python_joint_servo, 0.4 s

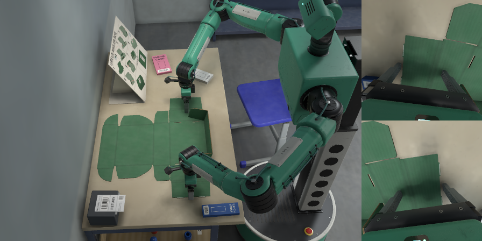R joints 87 46 -114 102 -98 63 -122, 558 -244 14, 0 3 -100, 1 -100 -3, 110. L joints 84 48 -110 101 81 -65 56, 561 259 14, 1 -2 -100, 0 -100 2, 110. Torso joints 688. Base. Camera 593 1193 1441, 0 -68 -74, -100 3 -3
right.servo_j([1.511, 0.800, -1.983, 1.775, -1.702, 1.103, -2.138])
right.gripper.move(0.110)
left.servo_j([1.467, 0.835, -1.923, 1.766, 1.412, -1.140, 0.978])
left.gripper.move(0.110)
torso.move(0.688)
base.move(0.000, 0.000, 0.000)

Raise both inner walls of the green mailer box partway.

right.servo_j([1.510, 0.779, -1.976, 1.778, -1.702, 1.107, -2.112])
left.servo_j([1.462, 0.816, -1.917, 1.771, 1.412, -1.142, 1.000])
base.move(0.000, 0.000, -0.001)
